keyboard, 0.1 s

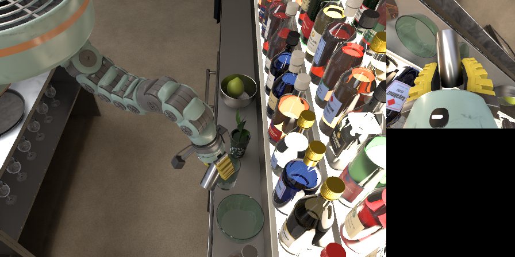R 70 717 434, 33 94 -8, -60 28 75, 37. Camera 2117, 0 79 61, 100 -1 0

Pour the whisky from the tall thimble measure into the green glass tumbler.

> d2 s1 k2 q1 j3 x9
